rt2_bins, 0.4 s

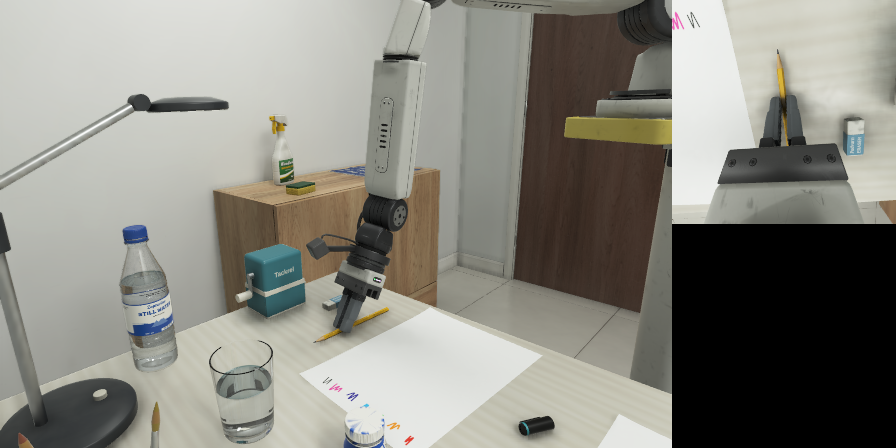R 543 -113 14, 46 19 -87, 38 -92 0, 6. Camera 719 482 351, -26 -93 -27, -96 28 -4

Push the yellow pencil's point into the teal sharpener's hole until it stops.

0 123 116 144 128 128 129 255
